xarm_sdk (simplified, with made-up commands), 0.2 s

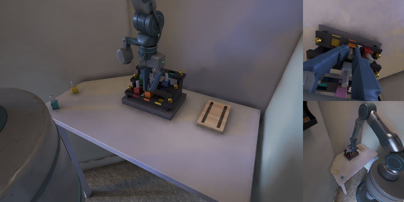R 552 -79 97, 0 4 -100, 8 100 4, 14. Camera 7 -354 475, 73 35 -59, 42 -91 -1
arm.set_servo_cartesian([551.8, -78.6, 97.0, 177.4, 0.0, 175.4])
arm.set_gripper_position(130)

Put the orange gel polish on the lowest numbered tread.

arm.set_servo_cartesian([551.9, -78.0, 96.7, 177.4, 0.0, 175.5])
arm.set_gripper_position(245)
